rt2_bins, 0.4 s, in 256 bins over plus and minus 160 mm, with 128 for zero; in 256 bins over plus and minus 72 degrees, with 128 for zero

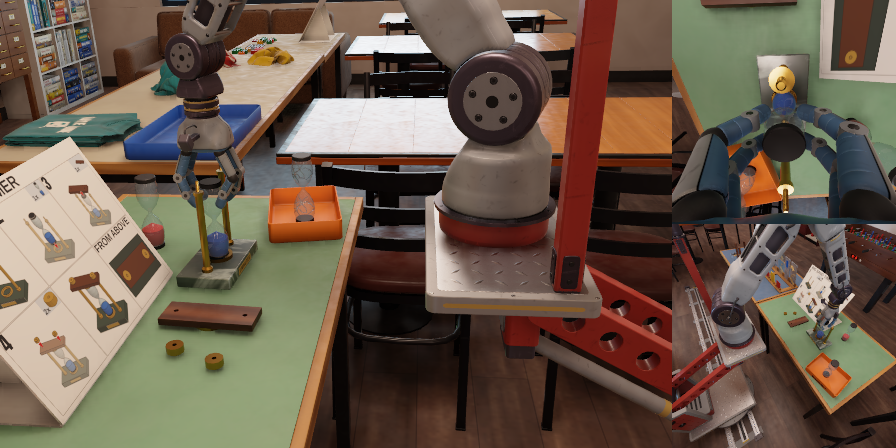R 738 -142 925, 0 0 -100, 100 -6 0, 28, tips 19 -21 146, 18 22 146, -18 22 146, -18 -23 146. Base. Camera 369 939 1337, 12 -91 -39, -99 -12 -3

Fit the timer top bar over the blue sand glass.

0 128 128 137 128 128 128 176 127 124 128 128 131 128 128 131 128 128 125 128 128 128 128
